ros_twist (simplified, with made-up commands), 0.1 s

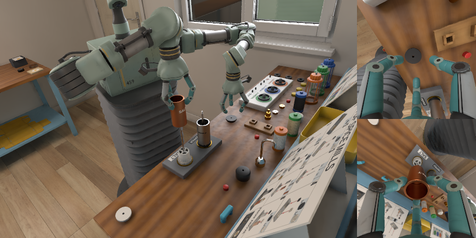R 433 -7 295, 1 0 -100, -43 90 -1, 46, tips 0 -30 146, 28 16 146, -26 15 146. L 335 334 77, 0 0 -100, 90 43 0, 62, tips 0 39 146, 34 -20 147, -34 -19 147. Base. Camera 1023 -326 680, -73 39 -56, 54 84 -11

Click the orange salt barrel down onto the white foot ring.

right_twist: {linear: {x: 0.000, y: 0.001, z: -0.009}, angular: {x: 0.00, y: 0.00, z: 0.00}}
right_gripper: {position: 0.031}
right_thumb: {thumb_x: 0.000, thumb_y: 0.000, thumb_z: 0.000}
right_index: {index_x: 0.000, index_y: 0.000, index_z: 0.000}
right_middle: {middle_x: 0.000, middle_y: 0.000, middle_z: 0.000}
left_twist: {linear: {x: -0.013, y: -0.002, z: -0.045}, angular: {x: 0.00, y: 0.00, z: 0.00}}
left_gripper: {position: 0.063}
left_thumb: {thumb_x: 0.000, thumb_y: 0.000, thumb_z: 0.000}
left_index: {index_x: 0.000, index_y: 0.000, index_z: 0.000}
left_middle: {middle_x: 0.000, middle_y: 0.000, middle_z: 0.000}
cmd_vel: {linear: {x: 0.000, y: 0.000}, angular: {z: 0.00}}
